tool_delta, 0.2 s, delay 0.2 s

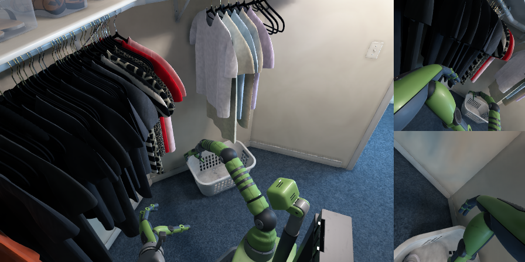R -94 1502 1353, 10 98 16, -96 5 26, 118, tips 15 -28 141, 23 110 144, 6 111 144. L -128 757 431, 47 53 70, 84 -2 -55, 118, tips 15 27 141, 23 -110 144, 6 -110 144. Camera 1948, -3 66 75, 100 5 0

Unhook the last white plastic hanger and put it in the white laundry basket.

done
